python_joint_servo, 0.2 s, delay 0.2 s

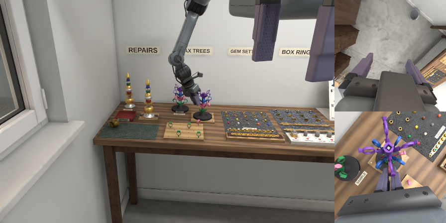R joints -13 74 -53 86 -49 -19 64, 15 -556 101, -44 -11 -89, -44 89 11, 11. L joints 16 123 -15 133 -70 25 129, 292 448 562, 0 0 -100, 0 -100 0, 94. Torso joints 759. Base. Camera 514 715 628, -23 -89 -39, -97 25 -1
right.servo_j([-0.233, 1.285, -0.931, 1.497, -0.860, -0.338, 1.121])
right.gripper.move(0.011)
left.servo_j([0.277, 2.140, -0.254, 2.326, -1.222, 0.434, 2.249])
left.gripper.move(0.094)
torso.move(0.759)
base.move(0.000, 0.000, 0.000)

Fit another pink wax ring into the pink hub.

right.servo_j([-0.242, 1.271, -0.939, 1.469, -0.836, -0.333, 1.100])
right.gripper.move(0.010)
